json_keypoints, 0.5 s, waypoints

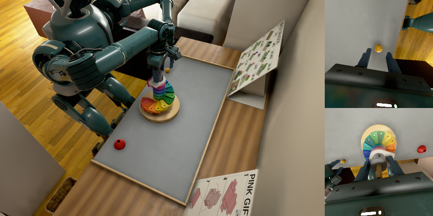R 407 -64 967, 0 0 -100, -2 -100 0, 53. L 362 201 809, 0 0 -100, -97 24 0, 44. Base. Camera 638 -686 1564, -21 59 -78, 95 32 -1
{"right": {"points": [407.8, -63.9, 1087.3, 408.1, -27.6, 967.3, 406.3, -100.4, 967.4]}, "left": {"points": [361.8, 200.5, 928.9, 330.5, 208.4, 809.0, 392.5, 192.9, 808.8]}, "base": [0.0, 0.0, 0.000]}

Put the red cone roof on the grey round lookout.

{"right": {"points": [407.2, -64.1, 1094.8, 408.2, -19.2, 974.8, 406.0, -109.0, 974.8]}, "left": {"points": [361.7, 200.4, 929.1, 330.5, 208.4, 809.2, 392.4, 192.8, 809.0]}}
